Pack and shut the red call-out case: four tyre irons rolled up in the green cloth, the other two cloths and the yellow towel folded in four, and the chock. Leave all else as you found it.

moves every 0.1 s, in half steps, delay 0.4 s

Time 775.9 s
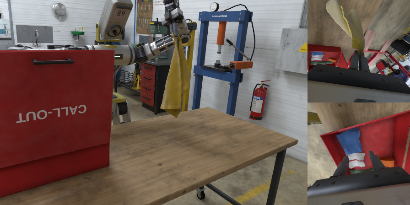C517 R409589518500600500557500418061e341540544 L526509577514584447566453442005e545508656

L500500500
hold
hold
hold
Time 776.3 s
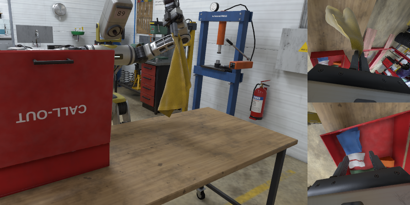C517 R409589518500600500557500418061e342540544 L526509577514584448554449433005e545509655

hold
hold
hold
hold
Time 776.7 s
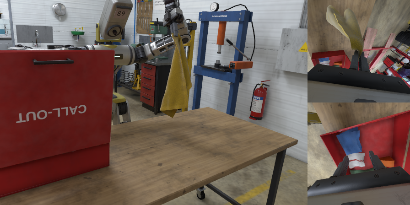C517 R409589518500600500557500418061e342540544 L526509577514584447554449433005e545509655

hold
hold
hold
hold
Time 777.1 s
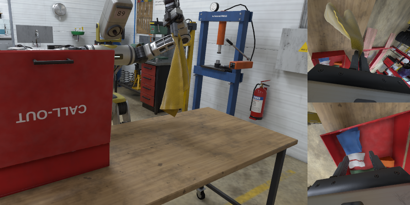C517 R409589518500600500557500418061e342540544 L526509577514584447554449433005e545509655

hold
hold
hold
hold
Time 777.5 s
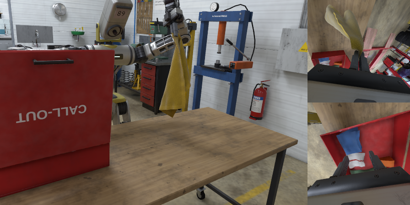C517 R409589518500600500557500418061e342540544 L526509577514584447554449433005e545509655

hold
hold
hold
hold
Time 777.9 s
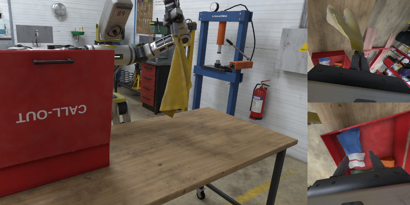C517 R409589518500600500557500418061e342540544 L526509577514584447554449433005e545509655

hold
hold
hold
hold
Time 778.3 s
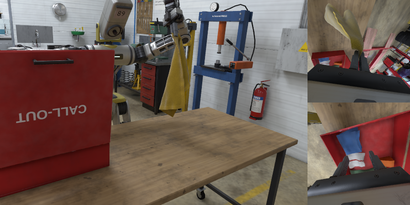C517 R409589518500600500557500418061e342540544 L526509577514584447554449433005e545509655

hold
hold
hold
hold
